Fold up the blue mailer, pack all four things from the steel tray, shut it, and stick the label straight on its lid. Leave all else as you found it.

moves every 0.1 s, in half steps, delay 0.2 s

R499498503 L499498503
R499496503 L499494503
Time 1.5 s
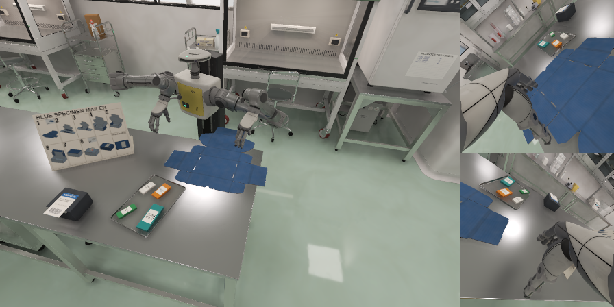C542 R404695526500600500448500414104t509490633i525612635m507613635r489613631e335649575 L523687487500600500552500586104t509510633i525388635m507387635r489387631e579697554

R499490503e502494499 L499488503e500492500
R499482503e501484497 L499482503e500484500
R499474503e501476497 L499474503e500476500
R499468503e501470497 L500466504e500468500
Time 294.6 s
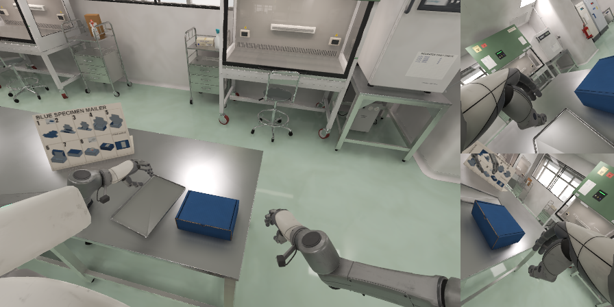C542 R542679348492597525471474592037t514525634i525578636m506578635r489579631e604590260 L416678404534587537441550436039t514477634i525422635m507421635r488421632e314627323

R500496496 L497498495
L496498497
hold
hold
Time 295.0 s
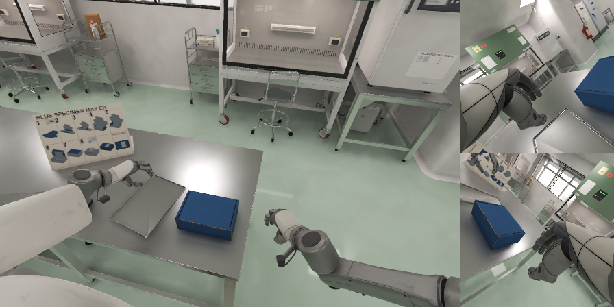C542 R542679347492597525471474592040t514523634i525579636m506578635r489579631e604589260 L416678404534587537441550436039t514477634i525422635m507421635r488421632e313627323

hold
hold
B497498501
B488490504
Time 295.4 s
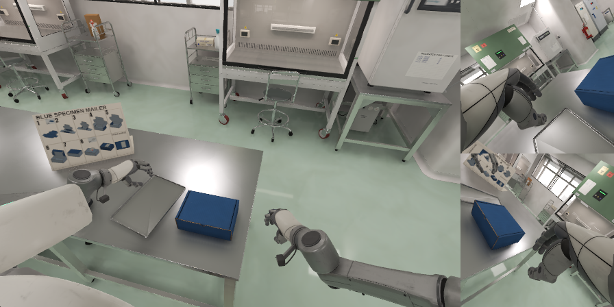C542 R542679348492597525471474592040t514523634i525579636m506578635r489579631e604589260 L416678404534587537441550436039t514477634i525422635m507421635r488421632e313627323

B476481507
B465473510
B460469511
R503496492 B459468511
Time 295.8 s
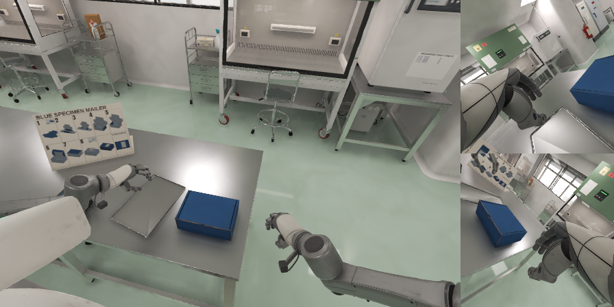C542 R543679342492597524470475592040t514523634i525579636m506578635r489579631e607589255 L416679396534587537442550435039t514477634i525422635m507421635r488421632e315626315

B464472510
B474479508
B486489505
hold
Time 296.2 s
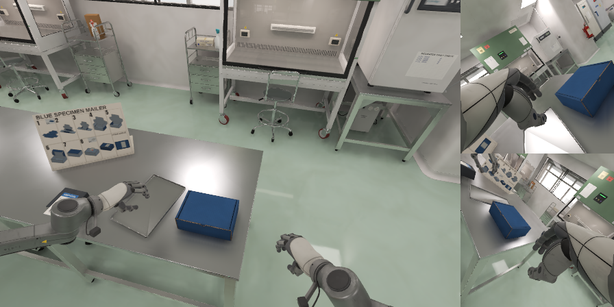C542 R549678323491596525467473591040t514523634i525579636m506578635r489579631e614589240 L420678374532586539444550434039t514477634i525422635m507421635r488421632e321627291

hold
hold
hold
hold
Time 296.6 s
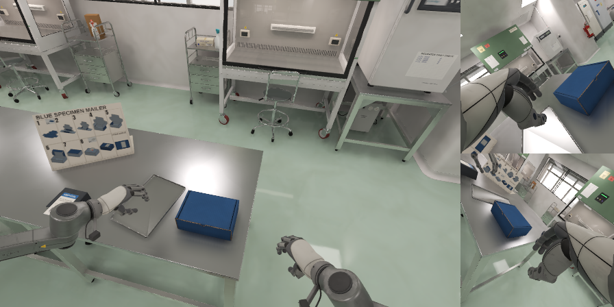C542 R548679323491597524466474591040t514523634i525579636m506578635r489579631e616589238 L420679373532587538445550433039t514477634i525422635m507421635r488421632e322627286

hold
hold
hold
hold
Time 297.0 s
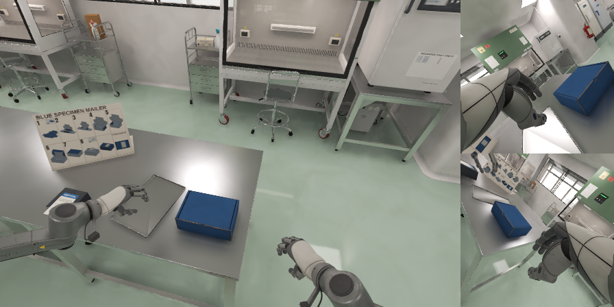C542 R549679322491597524466474591040t514523634i525579636m506578635r489579631e616589237 L420678372532587538445550433039t514477634i525422635m507421635r488421632e322627285

L492498497
L455498490504494498500
L418500486505490497500
L399504484505488497500
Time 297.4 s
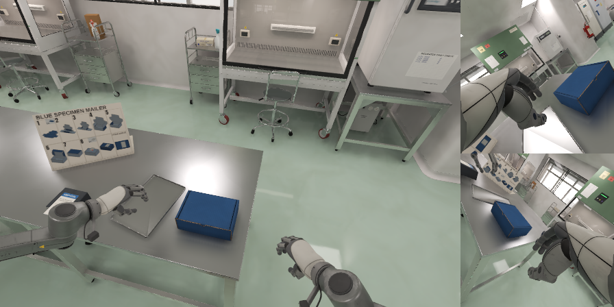C542 R549679322491597524466474591040t514523634i525579636m506578635r489579631e616589238 L418678372532586539445550433039t514477634i525422635m507421635r488421632e322627285

L396504486505486497500
L394504487507486497500
L394506487507486497500
L396506486505486497500
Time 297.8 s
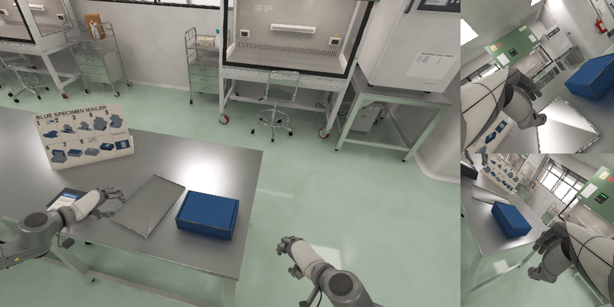C542 R548679322491597524466474591040t514523634i525579636m506578635r489579631e616589237 L396679370530584545453554431039t514477634i525422635m507421635r488420632e316632267

L396504486505486497500
L396504486507486497500
L394504487507486497500
L394504487505486497500
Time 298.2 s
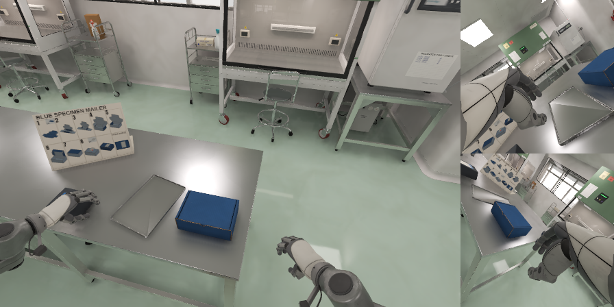C542 R548679322491597524466474591040t514523634i525579636m506578635r489579631e616589238 L373680367527581552461558429039t514477634i525422635m507421635r488420632e316641248

L396504486506486499500
L396504486506486499500e519536462
L398502487505486497500e519534471
L398502487505486497500e516526477
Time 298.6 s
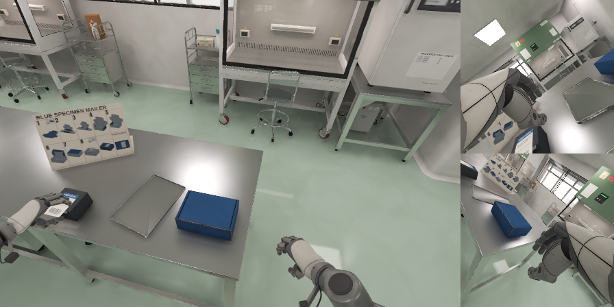C542 R548679322491597524466474591040t514523634i525579636m506578635r489579631e616589238 L350680365523578558469563428039t514477634i525422635m507421635r488420632e318648235

L398502487507488497500e513522485
L397504485507486497500e512520492
L404504489505486497500e510518497
L436506495504490498500
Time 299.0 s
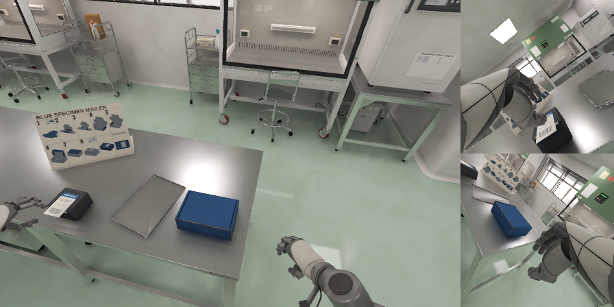C542 R548679322491597524466474591040t514523634i525579636m506578635r489579631e616589238 L327681362520575564477567429039t514477634i525422635m507421635r488420632e322654229

L472508502504496500500
L495510507506498499500
L502508508
L504504505503500501500
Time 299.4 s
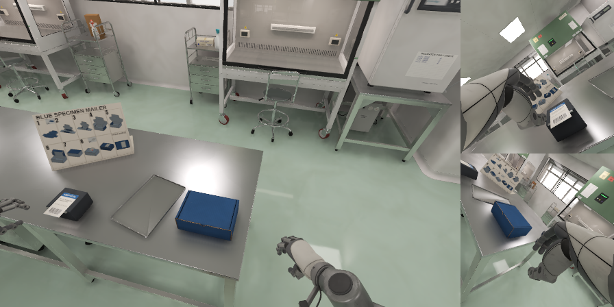C542 R548679322491597524466474591040t514523634i525579636m506578635r489579631e616589238 L315683362517572567482569430039t514477634i525422635m507421635r488420632e324658230

hold
hold
hold
hold
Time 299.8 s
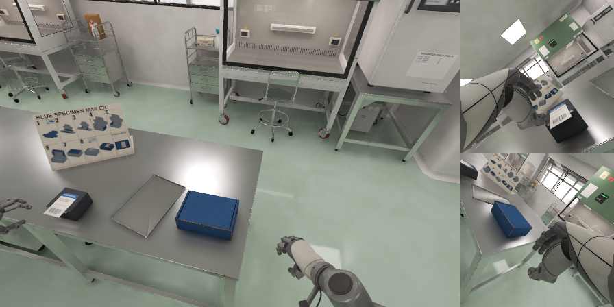C542 R548679322491597524466474591040t514523634i525579636m506578635r489579631e616589238 L316684363517571569483571432039t514477634i525422635m507421635r488420632e326661231

hold
L502498499
hold
L500498500
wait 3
L500520496515500495500t500499500m500501500r500501500
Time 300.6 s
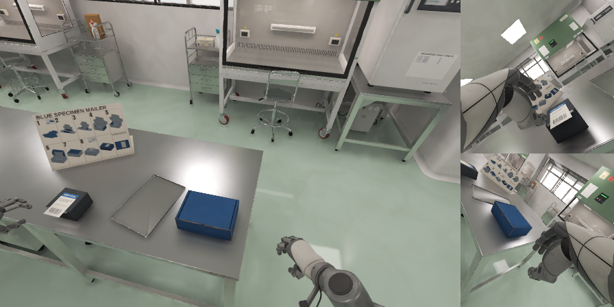C542 R548679322491597524466474591040t514523634i525579636m506578635r489579631e616589238 L316684364517571569482571432039t514477634i525422635m507421635r488420632e326661232

L502546495530498492500t500498500r500502500
L503558496536498492500t500497500i499500500
L502558499536498492500t501490499i499504500m500502500r500503500
L504558505536498492500t500499500i500502500m500503500
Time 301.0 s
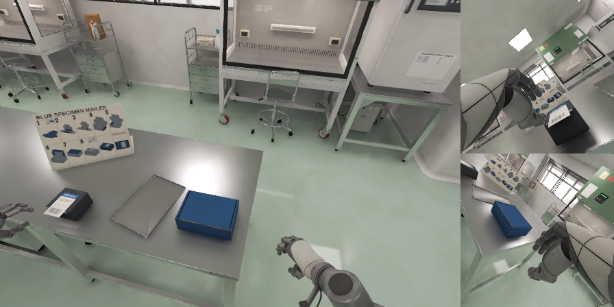C542 R548679322491597524466474591040t514523634i525579636m506578635r489579631e616589238 L316690363519560578486580442038t514476634i525422635m507422635r488422632e334672233

L505558511536500492500t500496499m500502500r500503500
L508556525533500491500t501487497i499507499m500505499
L509548538530500492500t500500501i500502500m500502500r500502500
L511528541518500496500t499503501i500499500m500500501
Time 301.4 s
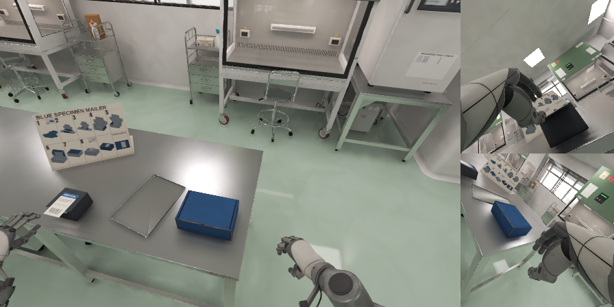C542 R548679322491597524466474591040t514523634i525579636m506578635r489579631e616589238 L317702366522535591492594466030t515470633i525424635m507425635r488425632e350687246

L509508542t499497500i500502500m500502500r500502500
L508500540t500501500i500502500m500502500
L508498536t500496499i500501500
L506498522t499504501i500500501
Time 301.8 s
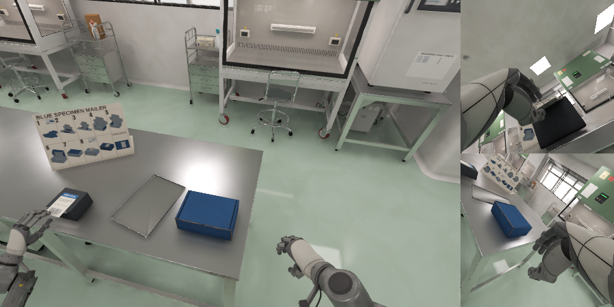C542 R548679322491597524466474591040t514523634i525579636m506578635r489579631e616589238 L319707375523523595495597478022t516466633i524428635m507428635r488427632e355687265

hold
hold
hold
Lt500498500i500502500m500501500r500502500
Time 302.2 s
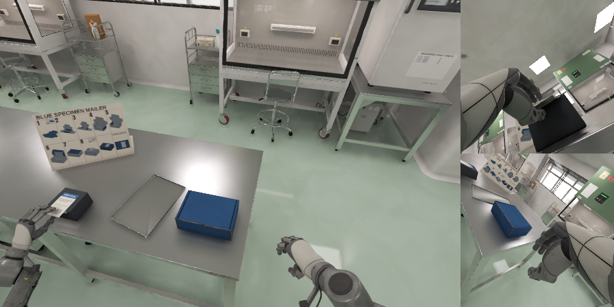C542 R548679322491597524466474591040t514523634i525579636m506578635r489579631e616589238 L320708380523524594494597477024t515469634i524429636m507428635r488428632e356686271

Lt501495500i500506500m500505500r500506500
Lt501495500
Lt501495500i500506500m500505500r500506500
Lt501496500i500506500m500505500r500506500
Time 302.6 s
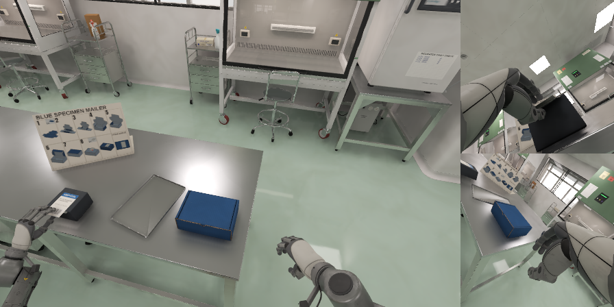C542 R548679322491597524466474591040t514523634i525579636m506578635r489579631e616589238 L320708379523524594494597477018t516466634i524432636m507431635r488432632e356686270

Lt501496500i500506500m500505500r500506500
Lt501496500i500506500m500505500r500506500
Lt501496500i500506499m500505500r500506500
Lt501496500m500505500
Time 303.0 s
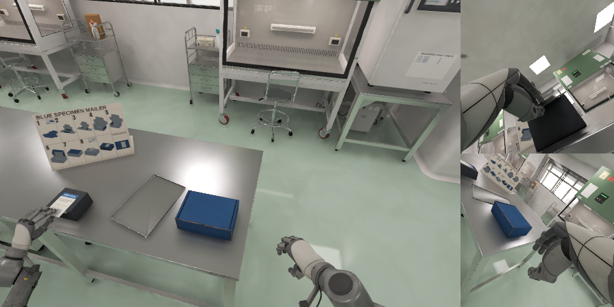C542 R548679322491597524466474591040t514523634i525579636m506578635r489579631e616589238 L320708379523524594494597477006t517461634i525440636m507438635r488439632e356686270

Lt501496500i500502499m500505500
Lt500499500m500500499
Lt501494498i499505499m500501499r500503499
Lt501488495i499507497m500502498
Lt501486494i498509496m500504498r500503499
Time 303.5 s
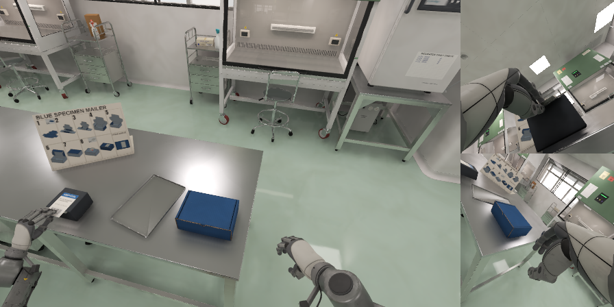C542 R548679322491597524466474591040t514523634i525579636m506578635r489579631e616589238 L320707379523524594494597477000t517458635i525443635m507442636r488443632e356686270

Lt501486495i498508497
L501496497t501486495i498509497r500503499
L501484497t501486495m499503499
L501472497t501486495
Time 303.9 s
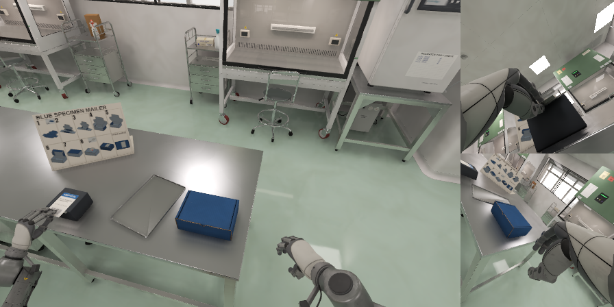C542 R548679322491597524466474591040t514523634i525579636m506578635r489579631e616589238 L320707380523524594494597477000t517457634i525444635m507443634r488444632e356686271

L499462494t501487495r501503498
L498452487t501487496
L498434486498498501500t501488496r500501500
L498418487492498502500t500488496r500499500e484500448
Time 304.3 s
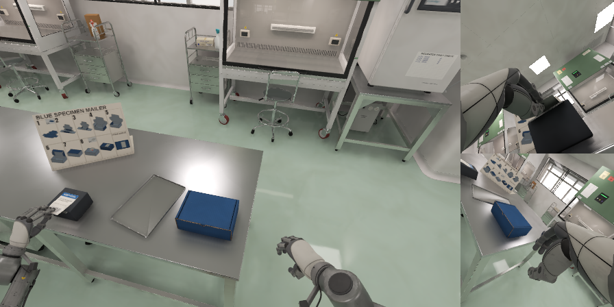C542 R548679322491597524466474591040t514523634i525579636m506578635r489579631e616589238 L320703380523524594494597477000t517456634i525445635m506443635r489447631e355687266

L500408491484500503500t500488496
L502410495480500505500t500488496
L503444496487500504500t500488496
L501480497t500488496
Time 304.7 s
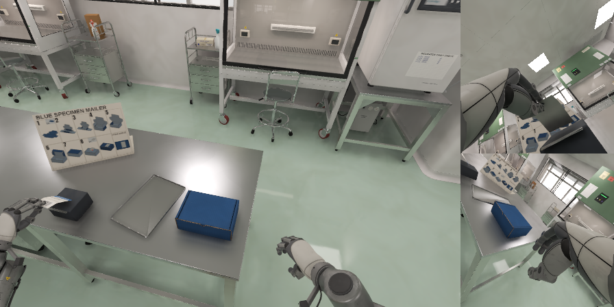C542 R548679322491597524466474591040t514523634i525579636m506578635r489579631e616589238 L319687377522532592493595469000t517456634i525444635m506443635r489447630e350686254

Lt500488496r500499500
Lt500488496
Lt500488496
Lt500488496
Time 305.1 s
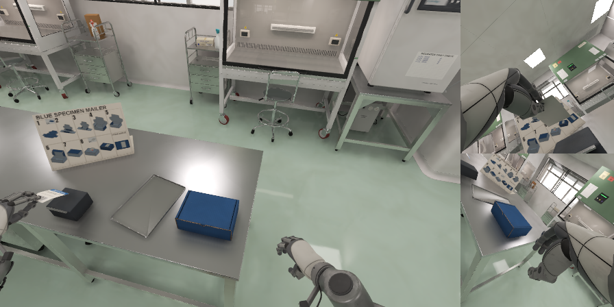C542 R548679322491597524466474591040t514523634i525579636m506578635r489579631e616589238 L320680377521538590491593463000t518456634i525444635m506442635r489446630e345683250

Lt500488496e509506509
L499496498t500488495r500499500e522516518
Lt499488495e531522527
Lt499489496e534522530
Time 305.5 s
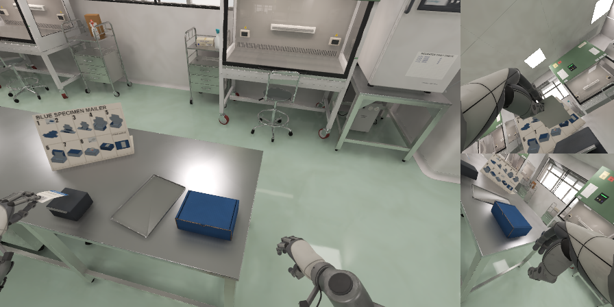C542 R548679322491597524466474591040t514523634i525579636m506578635r489579631e616589238 L320680377521538590491593463000t518456634i525444635m506442635r489446630e346684250

Lt499489496e535520532
L528498498t499488496e540524514
L570498497t499488496e545530487
L598494495498500501500t499488496e549532472
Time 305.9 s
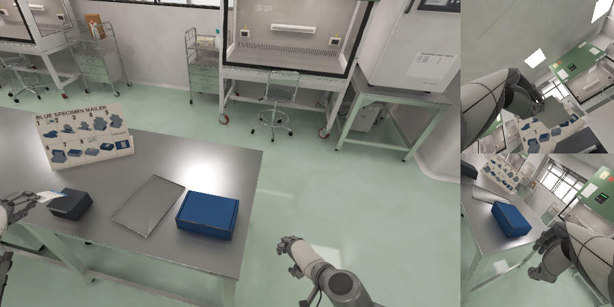C542 R548679322491597524466474591040t514523634i525579636m506578635r489579631e616589238 L320680377521538590491593463000t518456634i525445635m506442635r489445630e354688256

L605494496t499488496
L605496496t499488496
L603496497500502500500t499489496
L603496497t499489496r500499500
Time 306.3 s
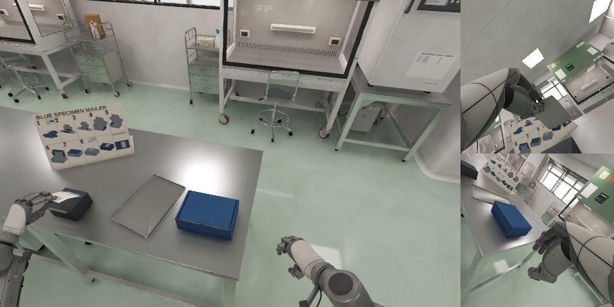C542 R548679322491597524466474591040t514523634i525579636m506578635r489579631e616589238 L338679377521539590491592462000t517456634i525444635m506442635r489445630e364695251

L603496497500500500500t499489496
L603496497497500499500t499489496e546516485
L603496497t498489496
L600498496t498489496
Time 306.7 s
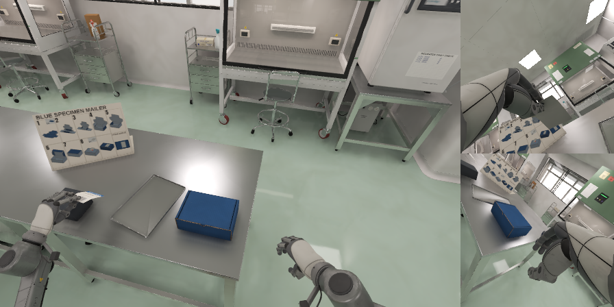C542 R548679322491597524466474591040t514523634i525579636m506578635r489579631e616589238 L361679377520540589491592461000t517456634i525444635m506442635r489444630e374699245

L600498496500502500500t498489496
L601496498498502501500t498489496
L601496498t498489496
L600496496t498489496r500499500e537508498
